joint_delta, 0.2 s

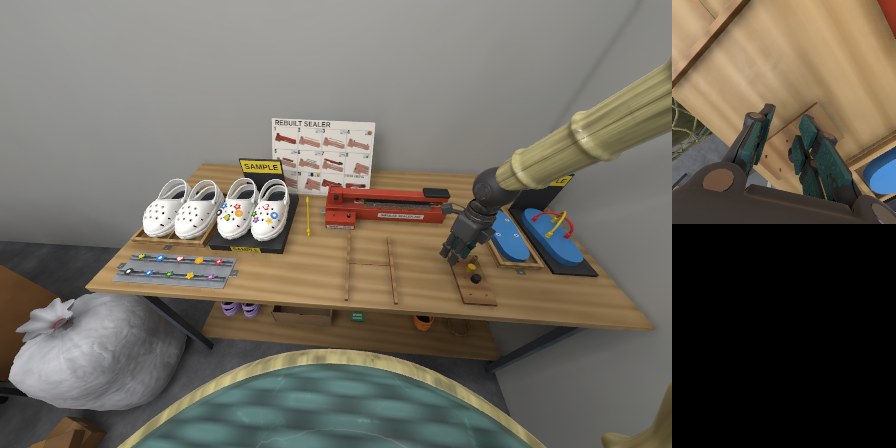R joints 154 21 0 130 -41 -29 -5, 554 -307 91, 0 1 -100, 55 -84 0, 34. Torso joints 578. Base. Camera 131 5 609, 70 5 -71, 7 -100 0

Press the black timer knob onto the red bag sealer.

R521507442515507512517499 B500500500
